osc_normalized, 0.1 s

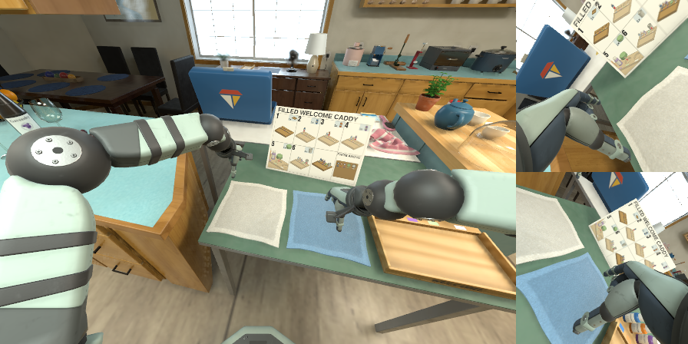R 425 -210 960, 0 -2 -100, 100 2 0, 61, tips 13 -11 103, 13 89 104, 5 37 62, -8 34 56. L 624 81 961, 0 0 -100, -99 17 0, 61, tips 12 10 103, 12 -89 104, 5 -37 62, -8 -34 56. Base. Head 0 42. Camera 138 5 1374, 74 0 -67, 0 -100 0

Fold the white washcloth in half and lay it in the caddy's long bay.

[-0.001, -0.004, -0.001, 0.000, 0.000, 0.000, -0.52, 0.000, 0.000, 0.000, 0.000, 0.000, 0.000, 0.000, 0.000, 0.000, 0.000, 0.000, 0.000, -0.001, -0.004, 0.001, 0.000, 0.000, 0.000, -0.51, 0.000, 0.000, 0.000, 0.000, 0.000, 0.000, 0.000, 0.000, 0.000, 0.000, 0.000, 0.000, -0.015, 0.061, 0.029, 0.000, 0.000]
